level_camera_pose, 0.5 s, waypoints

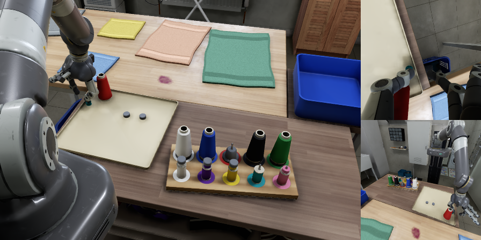R -372 754 960, -18 98 11, -82 -21 53, 30, tips 0 -28 176, 30 122 159, 0 26 178, -30 125 157. Base. Camera 1620, 0 68 73, 100 0 0
R407689490482598511418479553030t500500500i500500500m500500500r500500500 B500500500

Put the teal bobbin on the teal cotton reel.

R416689488482598511418479553030t500499500i500503497m500500501
